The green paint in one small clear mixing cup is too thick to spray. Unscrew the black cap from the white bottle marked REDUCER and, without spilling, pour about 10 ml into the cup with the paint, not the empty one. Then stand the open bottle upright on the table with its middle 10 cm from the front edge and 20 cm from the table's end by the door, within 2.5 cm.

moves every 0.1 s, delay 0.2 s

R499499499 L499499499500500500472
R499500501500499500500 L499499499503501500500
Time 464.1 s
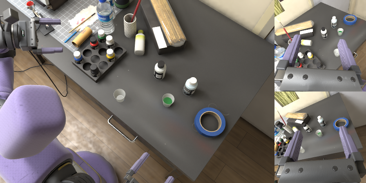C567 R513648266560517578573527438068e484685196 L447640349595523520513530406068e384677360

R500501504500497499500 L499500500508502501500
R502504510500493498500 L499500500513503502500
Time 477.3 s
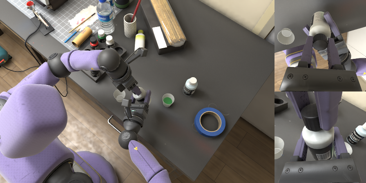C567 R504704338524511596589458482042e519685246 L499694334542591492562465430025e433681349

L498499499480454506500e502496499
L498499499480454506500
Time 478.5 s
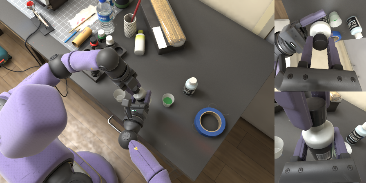C567 R504704338524511596589458482042e519684246 L498693334541591493564477574025e434682349

L494491501
L491485502e495488505
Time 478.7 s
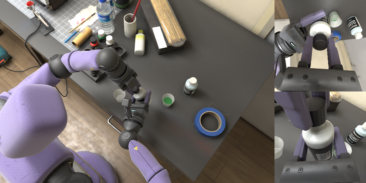C567 R504704338524511596589458482042e519684246 L498693334541591493564477574025e434682349

L488481505e491483508
L483490516501501503500e486484511
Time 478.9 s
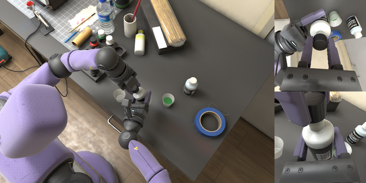C567 R504704338524511596589458482042e519684246 L497691334541591493564477574025e433681349

L480503526502503507500e480488513
R499500500500500502500 L485518530502504509500e486494509
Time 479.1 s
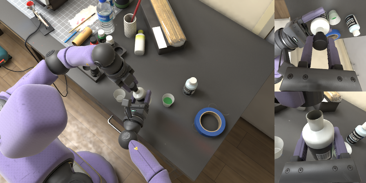C567 R504704338524511596589458482042e519684246 L495687335541591493564477574025e431677351

R500501500500499504500 L493531529503505511500e497503502
R501502500501498508500 L501540523505505513500
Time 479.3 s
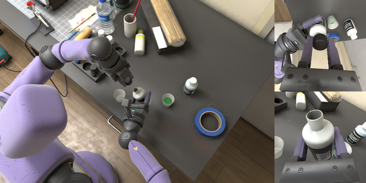C567 R504704338524511596589458482042e519684246 L490688341536593493566479572025e427674354

R501503500501497512500 L507544517505505513500
R501504499500497515500 L509545513505505512500
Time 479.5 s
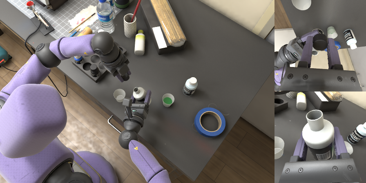C567 R504705339523512596590460483042e519684245 L489695347528596493571484569025e425675354

R501504499500497517500 L507544510505505511500
R501504500501496517500 L504543507504504510500
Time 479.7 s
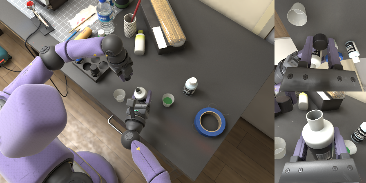C567 R505706339520514597594469485042e519685244 L490704351518598495575490566025e429677352

R501504500501496517500 L501540504503503508500
R501505500500496517500 L499530502503502505500
